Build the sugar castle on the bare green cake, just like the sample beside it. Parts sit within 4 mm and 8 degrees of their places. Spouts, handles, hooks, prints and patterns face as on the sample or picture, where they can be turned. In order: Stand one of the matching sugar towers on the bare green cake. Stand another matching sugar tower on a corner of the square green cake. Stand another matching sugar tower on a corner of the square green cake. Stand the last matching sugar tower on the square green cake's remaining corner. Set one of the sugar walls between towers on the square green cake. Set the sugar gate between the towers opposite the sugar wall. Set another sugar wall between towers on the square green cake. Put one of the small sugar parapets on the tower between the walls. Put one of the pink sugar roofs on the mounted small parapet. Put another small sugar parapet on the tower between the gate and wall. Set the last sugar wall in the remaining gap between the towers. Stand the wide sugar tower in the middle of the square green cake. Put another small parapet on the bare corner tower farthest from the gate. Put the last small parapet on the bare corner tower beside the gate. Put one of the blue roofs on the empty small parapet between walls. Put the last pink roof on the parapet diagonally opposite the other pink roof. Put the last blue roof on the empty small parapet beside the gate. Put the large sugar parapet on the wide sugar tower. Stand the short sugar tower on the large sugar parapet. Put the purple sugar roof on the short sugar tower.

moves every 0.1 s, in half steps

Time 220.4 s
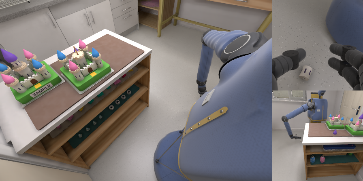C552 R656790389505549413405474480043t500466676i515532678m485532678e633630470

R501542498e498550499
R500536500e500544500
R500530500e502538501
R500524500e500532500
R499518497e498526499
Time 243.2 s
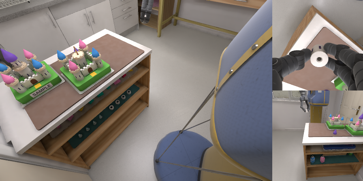C552 R508573440479598494488492401021t500478677i515520678m485522678e626496482

R472482484501496496500e461474508
R472482484503496499500e461476508
R470482483503494499500
R470484483501494496500e460474505
R455478478501494496500
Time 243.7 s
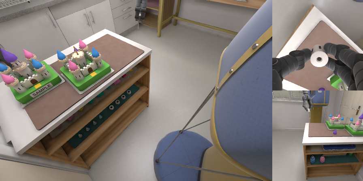C552 R501570437482598495492493401021t500478677i515520678m485522678e614490484

R438470470504492495500e412450503
R427470460503490492500e391436498
R414468454503488491500e377418494
R406468446505486491500e366410483
R405472444505486491500e367402473
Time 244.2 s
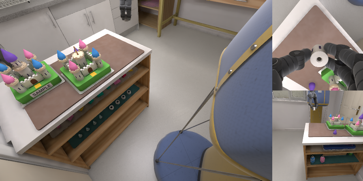C552 R481563427489599496501496400021t500478677i515520678m485522678e583472482

R408478443503486492500e370404459
R408482441503486492500e375412452
R409486439502486494500e380436450
R408490434502486494500e380438442
R407498432501486496500e382448436
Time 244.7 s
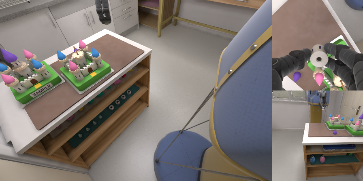C552 R457560411497600498514498401021t500478677i515520678m485522678e549450469

R407500427503486499500e388446427
R409506426502486501500e394462427
R411508427500486500500e400486434
R413514428499486502500e408508443
R420520430499486502500e415518445
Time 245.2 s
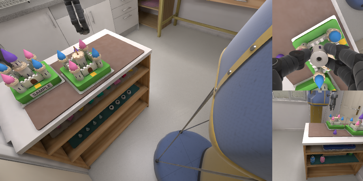C552 R433562393499600498526499404021t500478677i515520678m485522678e521441450

R427520435501486503500e425518449
R446516448499490502500e444516460
R466506465499494502500e466512476
R485502482
hold
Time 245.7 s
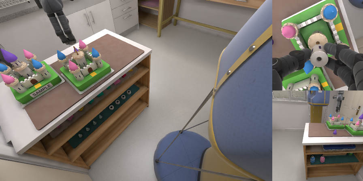C552 R420566381499600498534499406021t500478677i515520678m485522678e508444440

hold
R501498496499500502500
hold
R501504496
R501512498
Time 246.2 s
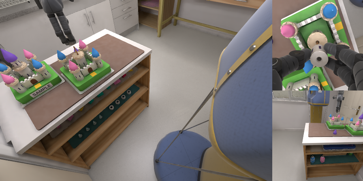C552 R420567381498600498534498406021t500478677i515520678m485522678e508444440

R501518498
R501518498
R501520498
R501526496
R501538496
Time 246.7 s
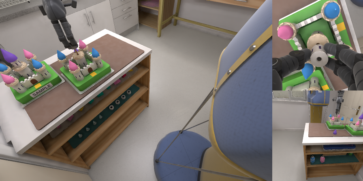C552 R420573381498600498534498406021t500478677i515520678m485522678e507448441

R501546496
R501538496e488524498
R501524496
R501510496
hold
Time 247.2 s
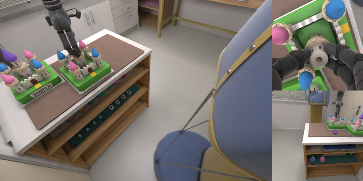C552 R420582381498600498534498406021t500478677i515520678m485522678e505453441

R501498498
hold
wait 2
R501496496
R502494494
hold
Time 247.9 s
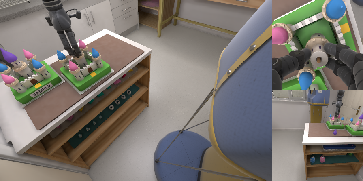C552 R420582381498600498534498406021t500478677i515520678m485522678e505453441

R499496496
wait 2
Rt500506498i500496499m500494498
Rt500501500i500499500m500499500
Rt500499500i500501500m500501500
Rt500498500i500503500m500503500
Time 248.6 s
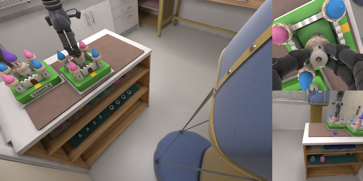C552 R420581381498600498534498406024t500476677i515521679m485523679e505453440

Rt500497500i500504500m500504500
Rt500494500i500507500m500506500
Rt500490500i500511500m500510500
Rm500508499
hold
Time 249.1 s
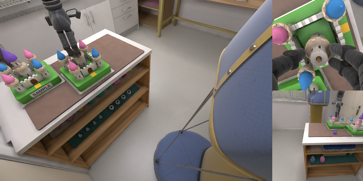C552 R420581381498600498534498406045t500465677i515533679m485533678e505453440

hold
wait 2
R501492496
R501476496m500499500
R499454502
R494428513
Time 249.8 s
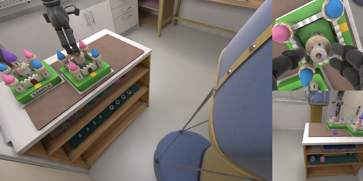C552 R420577381498600498534498406047t500465677i515534679m485534678e506451441

R483424530
R463442557e506472494
R450472582503502499500
R442490594
R442504594
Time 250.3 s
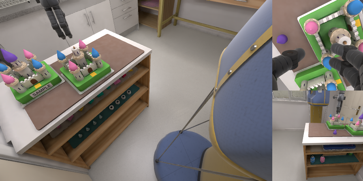C552 R410565398499600498533499406047t500465677i515534679m485534678e507445440

R445514593502502501500e477522488
R445526591e470530483
R448542584502502501500e464542481
R456560574
R464576562504502501500
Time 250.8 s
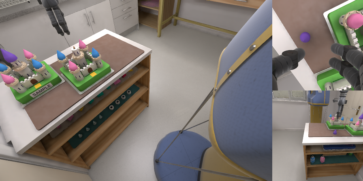C552 R395575421500600498532498405047t500464677i515534679m485534678e500453436

R473588548
R481598530504502501500
R488594515
R496572505
R500542500
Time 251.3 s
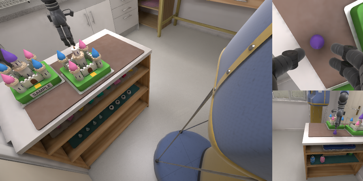C552 R390598429500600499530499405047t500464677i515534679m485534678e494469434

R503516497
R501502496
hold
hold
R501508498
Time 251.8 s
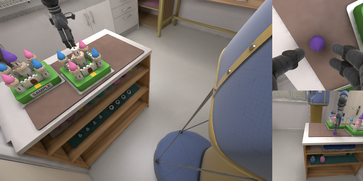C552 R390600429499600500530500405047t500464677i515534679m485534678e494471434

R501520498
R501540498e487550494
R501554498e487560494
R503558497e489556494
R501546496e489546490
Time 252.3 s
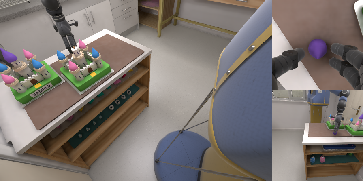C552 R390611429500600499530500405047t500464677i515534679m485534678e492480434

R501530496
R503520497
R503506499
hold
R501496496
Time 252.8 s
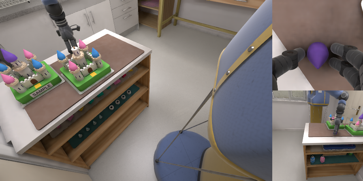C552 R390616429499600500530500405047t500464677i515534679m485534678e492484433

hold
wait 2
Rt500506499i500494499m500496500
hold
Rt500506500i500494500m500496501
Rt500505500i500495500m500496500
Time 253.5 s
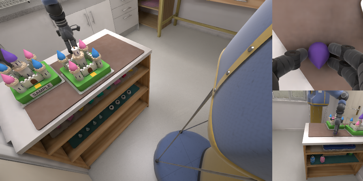C552 R390616429499600500530500405037t500470677i515529678m485530678e492484433

Rt500499500i500501500m500495500
Rt500499500i500501500m500494500
Rt500503499i500497499m500499499
Rt500509498i500494499m500498499
hold
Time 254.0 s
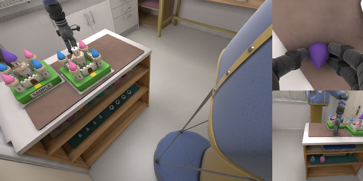C552 R390616429499600500530500405034t500471677i515528678m485528678e492484433

Rt500508498i500494499m500496499
R501488498m500495499
R501472498i500493498
R501442496t500508498
R505412493
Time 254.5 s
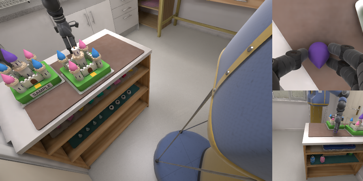C552 R390609429499600500530500405034t500471677i515528678m485528678e493480434

R508392488i500493498m500494498
R513384481t500509497i500492498e512432502
R519386470t500510497m500493498
R523390457
R532404445
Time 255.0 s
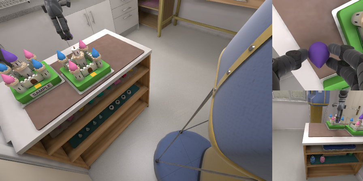C552 R395580422498600500530501405033t500472677i515528678m485527678e499462438

R540416433
R546432421e518458504
R552448410e516464503
R557464403e511478504
R561480398e509492505
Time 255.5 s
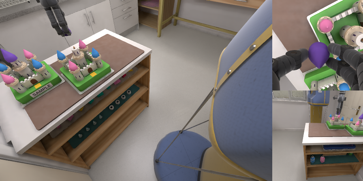C552 R408566401498600501530501405033t500472677i515528678m485527678e506450441

R559492398e502498501
R558502399e498504499
R548510415e492510497
R533518442e491516497
R517516468
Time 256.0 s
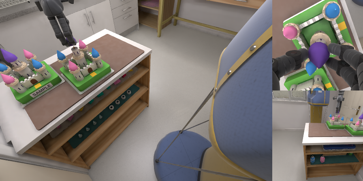C552 R420569381499600500530501405033t500472677i515528678m485527678e506450441

R507508486
hold
R501498496
hold
hold
R499502497501500498500
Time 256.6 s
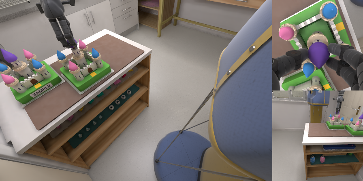C552 R420570381499600500530500405033t500472677i515528678m485527678e506451441

R497506497501500496500
R497512497
R499512496
R503512499
R503510499
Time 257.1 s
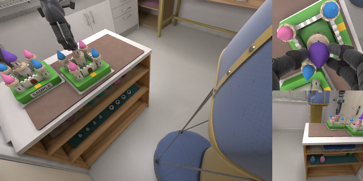C552 R420573381501600500530500405033t500472677i515528678m485527678e504452440

R501508496
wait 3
Rt500505499i500496499m500497500
Rt500501500i500499500m500499500
Rt500498500i500502500m500501500
Rt500497500i500503500m500503500
Rt500496500i500504500m500504500
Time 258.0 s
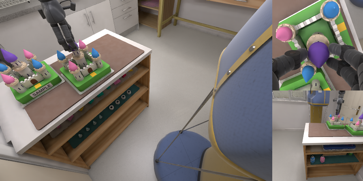C552 R420574381501600500530500405038t500469677i515530678m485529678e504453440

Rt500492500i500507500m500508500
Rt500485500i500515500m500515500
Rt500485500i500515500m500516500
hold
hold
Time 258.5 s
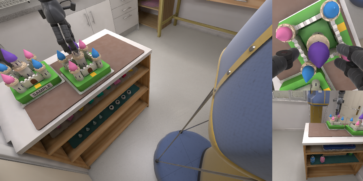C552 R420574381501600500530500405071t500452677i515546678m485546678e504453440

hold
hold
R501488498
R501474498e504476495
R501446496e510440484
R504416495e515426482
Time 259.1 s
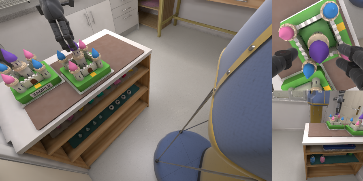C552 R420569381501600500530500405074t500451677i515548678m485548678e505447438

R507400492e521434488
R514404490e524440491
R524422485e526432486
R538440477e527438488
R544464471e522466499
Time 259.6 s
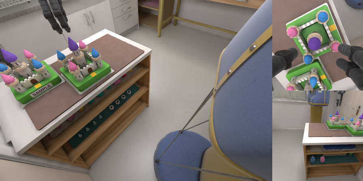C552 R425548378500600500530500405074t500451677i515548678m485548678e512428435

R541486474e514492507
R527498482e506502506
R512500489
R502498494
hold
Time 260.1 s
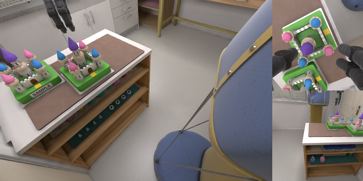C552 R431546375501600500530500405074t500451677i515548678m485548678e515427436

hold
hold
hold
hold
hold
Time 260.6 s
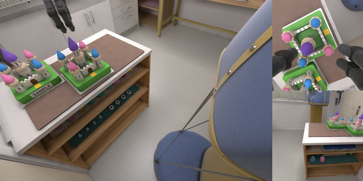C552 R431546375501600500530500405074t500451677i515548678m485548678e514427436

hold
hold
hold
hold
hold
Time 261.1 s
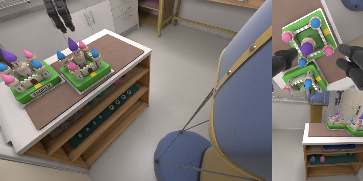C552 R431546375501600500530500405074t500451677i515548678m485548678e514427436

done
